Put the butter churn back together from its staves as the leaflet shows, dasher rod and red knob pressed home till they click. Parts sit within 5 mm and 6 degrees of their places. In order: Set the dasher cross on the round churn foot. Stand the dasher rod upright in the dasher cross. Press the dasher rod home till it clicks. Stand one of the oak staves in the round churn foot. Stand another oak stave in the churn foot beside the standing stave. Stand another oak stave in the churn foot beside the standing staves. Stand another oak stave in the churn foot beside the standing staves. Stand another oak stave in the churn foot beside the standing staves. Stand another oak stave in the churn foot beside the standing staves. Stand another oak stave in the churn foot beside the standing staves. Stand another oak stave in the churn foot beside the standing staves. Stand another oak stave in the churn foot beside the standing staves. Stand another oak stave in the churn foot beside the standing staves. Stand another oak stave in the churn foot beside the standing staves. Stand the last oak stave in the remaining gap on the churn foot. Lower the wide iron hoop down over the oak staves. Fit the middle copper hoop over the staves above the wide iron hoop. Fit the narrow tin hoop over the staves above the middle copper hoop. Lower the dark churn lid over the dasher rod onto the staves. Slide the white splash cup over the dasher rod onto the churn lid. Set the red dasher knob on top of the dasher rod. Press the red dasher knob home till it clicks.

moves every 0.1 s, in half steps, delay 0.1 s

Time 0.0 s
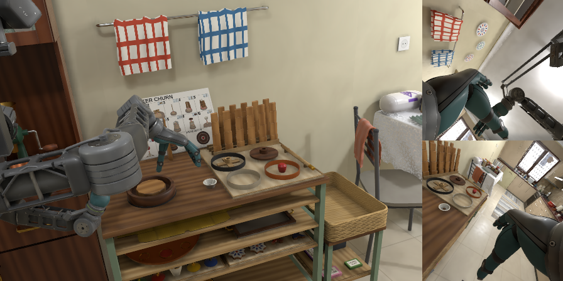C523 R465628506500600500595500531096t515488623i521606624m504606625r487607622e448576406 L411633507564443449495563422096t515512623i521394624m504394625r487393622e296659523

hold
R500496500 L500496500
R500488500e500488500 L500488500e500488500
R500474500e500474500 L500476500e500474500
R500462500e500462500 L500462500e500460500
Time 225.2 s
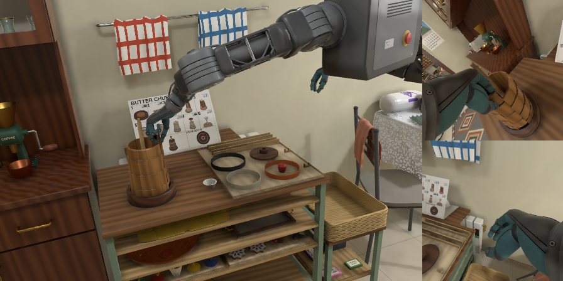C523 R613623671460591488471500596024t515528624i524566625m506566626r490541566e712598600 L442631570491600499600509498002t515461624i524444625m506444625r490457556e490553486

L500512500
L500512500
L500512500
L499512498
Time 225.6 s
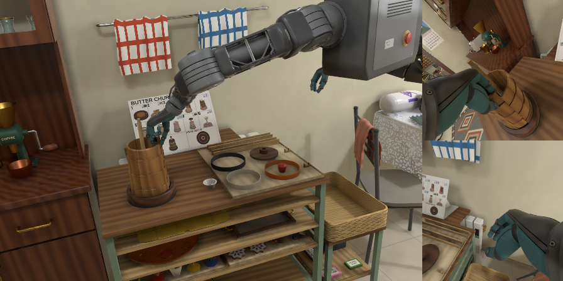C523 R613623671460591488471500596024t515528624i524566625m506566626r490541566e712598600 L441633570491600499600509498002t515461624i524444625m506444625r490457556e490554487

L499512498
L500512500
L500512500
L500510500
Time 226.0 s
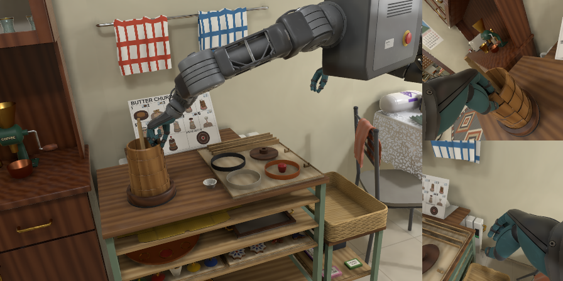C523 R613623671460591488471500596024t515528624i524566625m506566626r490541566e712598600 L441636570491600499600509498002t515461624i524444625m506444625r490457556e490555487

L500510500t502482493i498510496m500510495
L502512499
L502512499
L500510500
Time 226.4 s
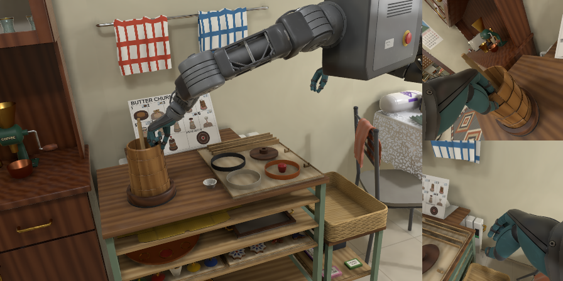C523 R613623671460591488471500596024t515528624i524566625m506566626r490541566e712598600 L442638570491600499600509498002t515462624i524444625m507444625r490457556e490556488

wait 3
Lt501486495i498508498m499507497
L502500499t500495499i499503499m500502499
Lt500501500i500499500m500499500
Lt500503500i500497500m500497500
Lt500504500i500495500m500495500
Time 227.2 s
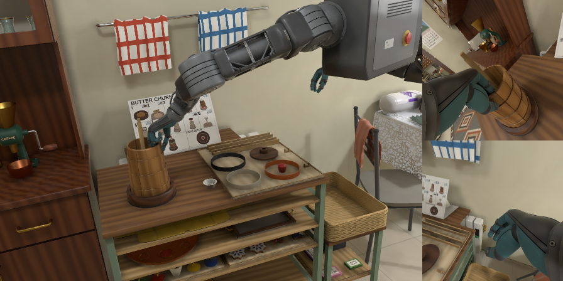C523 R613623671460591488471500596024t515528624i524566625m506566626r490541566e712598600 L442639570491600499600509498004t515463625i523443625m507443625r490457556e490556488

Lt500510500i500490500m500490500r500502504
Lt500508500i500493500m500493500r500501505
Lt500505499r500500506
Lt500501500r500501506
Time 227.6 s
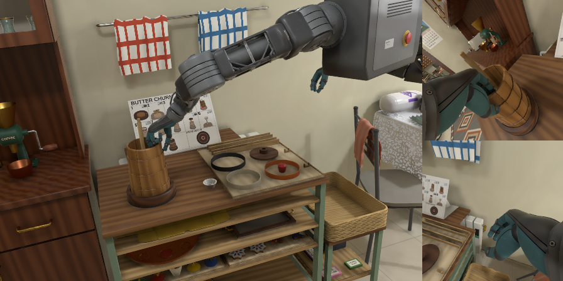C523 R613623671460591488471500596024t515528624i524566625m506566626r490541566e712598600 L442639570491600499600509498022t515472625i524434625m507434625r490459559e490556488

L500492500
L500470500r500501503
L503450501e498472486
L518442501500502500500
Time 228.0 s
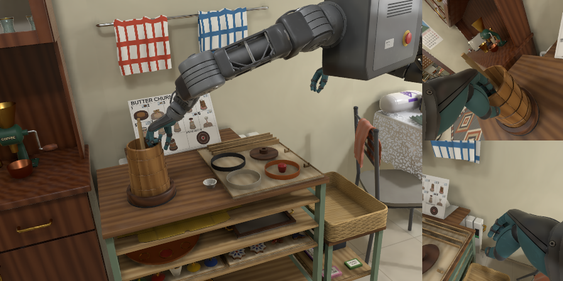C523 R613623671460591488471500596024t515528624i524566625m506566626r490541566e712598600 L442637570491600499600509498023t515473625i523434625m507434625r490460565e490555487

L538446507500508500500
L570456520498524496500
L591464534500542496500
L608470547499560494500
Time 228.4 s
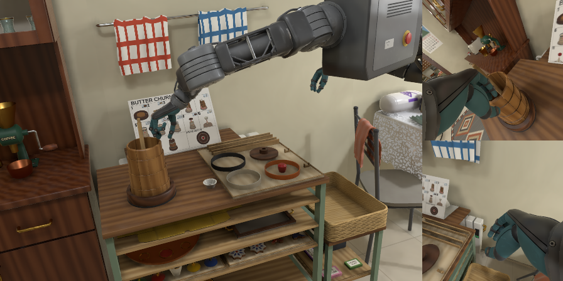C523 R613623671460591488471500596024t515528624i524566625m506566626r490541566e712598600 L449626571491600500599509490023t515473625i523434625m507434625r490460566e491550483

L615474552498568495500
L616474556498572495500
L614476557497572493500
L607476554497568493500
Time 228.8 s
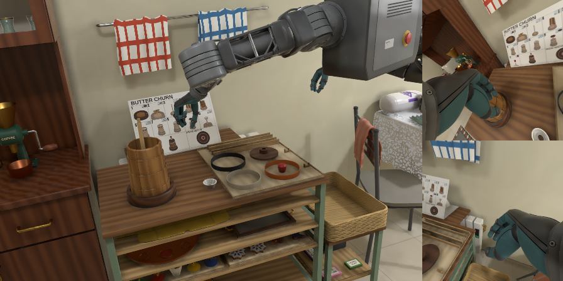C523 R613623671460591488470500596024t515528624i524566625m506566626r490541566e712598600 L469621580494600501589506454023t515473625i523434625m507434625r490460566e492548480

L596478550499560494500
L576482539500548496500
L552488525498534496500
L525494513
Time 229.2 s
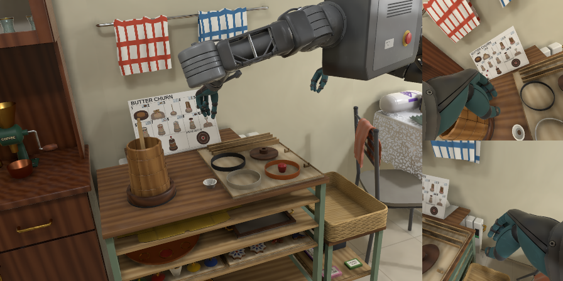C523 R613623671460591488471500596024t515528624i524566625m506566626r490541566e712598600 L492616590499600501557501418023t515473625i523434625m507434625r490460566e491548482

hold
hold
hold
L499500498 B500501502
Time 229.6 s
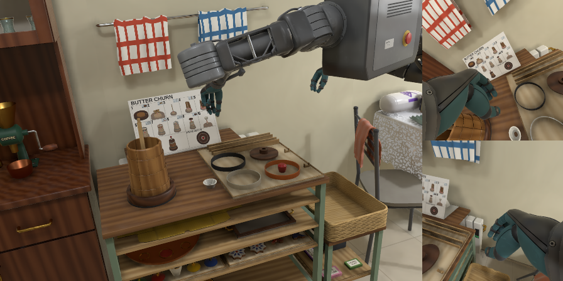C523 R613623671460591488471500596024t515528624i524566625m506566626r490541566e712598600 L495615592500600500550500414023t515473625i523434625m507434625r490460566e491549483

B501504510
B503509523
B506516538
B510521552
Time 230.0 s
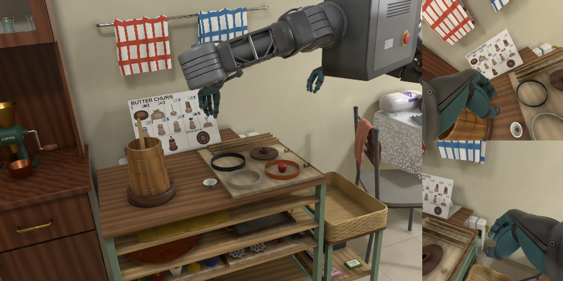C523 R606623670460591486467500594024t515528624i524566625m506566626r490541566e709598602 L491615586500600500554500416023t515473625i523434625m507434625r490460566e491549478

B513526563
B514529572
B517530577
B519529579
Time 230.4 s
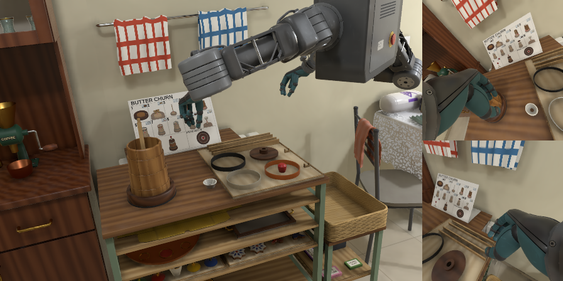C523 R572623662463591479450500587024t515528624i524566625m506566626r490541566e688598613 L475615558500600500569500427023t515473625i523434625m507434625r490460566e494549455

B520528577
B520525573
B520521565
B517517554
